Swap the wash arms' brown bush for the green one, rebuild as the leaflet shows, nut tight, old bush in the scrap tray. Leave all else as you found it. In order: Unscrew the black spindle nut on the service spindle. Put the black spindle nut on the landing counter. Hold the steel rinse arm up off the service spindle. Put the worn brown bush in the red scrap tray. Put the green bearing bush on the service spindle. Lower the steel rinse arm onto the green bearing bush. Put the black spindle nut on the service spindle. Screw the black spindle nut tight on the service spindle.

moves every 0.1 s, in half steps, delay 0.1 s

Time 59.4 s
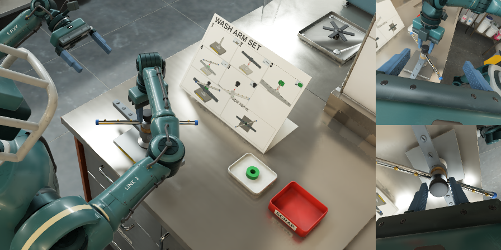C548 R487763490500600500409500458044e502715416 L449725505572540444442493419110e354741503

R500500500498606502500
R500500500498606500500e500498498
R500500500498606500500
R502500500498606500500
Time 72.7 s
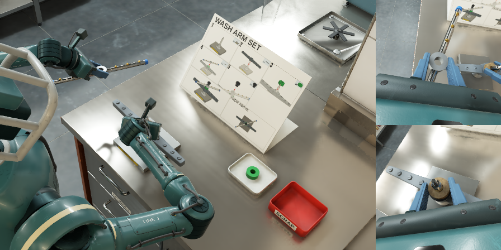C548 R488773493516566574598500478041e520736388 L450753525557570543560500420035e347739501

R500456500
R500442500
R502440500
R508440499500502500500
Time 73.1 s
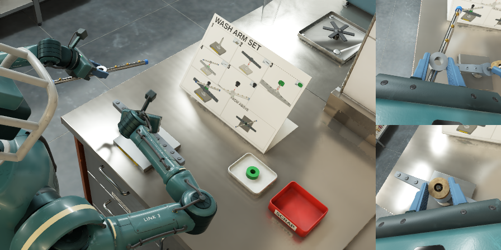C548 R488762493516565574598500478041e522730389 L450753525557570543560500420035e347739501

R517446493500504500500
R544466479498508502500
R573488466498514502500
R591506457498518502500 L500498500
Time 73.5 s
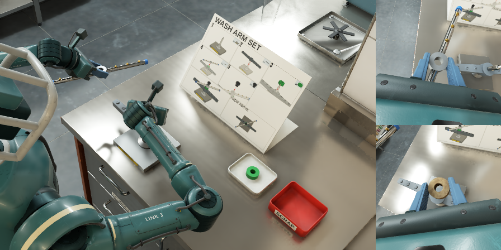C548 R497754489521566572596501472041e526725384 L450753525557570543560500420035e347739501

R597514454498520502500
R602516453498522502500
R602516451496522501500
R602516451496520501500
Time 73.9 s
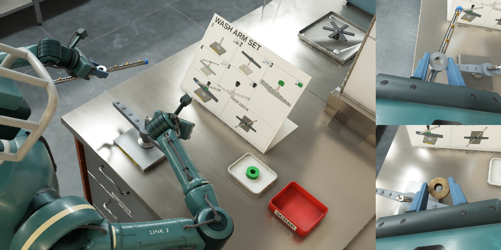C548 R519757479530568566590501457041e530725371 L450753525557570543560500420035e347739501

R602518453498520502500
R600518453498522502500
R600516451496522501500
R600514451498522502500
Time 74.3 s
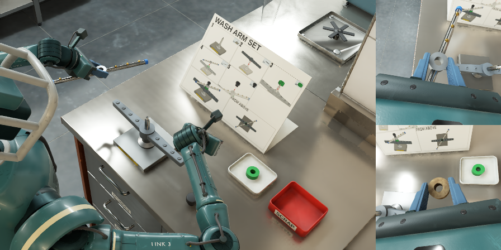C548 R542761468539570559582501443041e532724360 L450753525557570543560500420035e347739501

R602514453498522502500
R602516451498522502500
R600516451498520502500
R600516451496520501500
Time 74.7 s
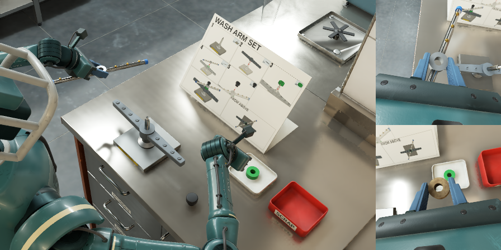C548 R564765457547572551572502431041e532724353 L450753525557570543560500420035e347739501

R600514451496522501500
R600514451498522502500
R600516451498520500500
R600516451498520500500
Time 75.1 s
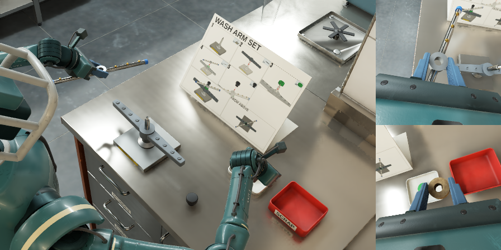C548 R583768448552574542562501422041e532724351 L450753525557570543560500420035e347739501

R598518452498522502500
R591530457498520502500
R578542461498516500500
R547548476498510500500
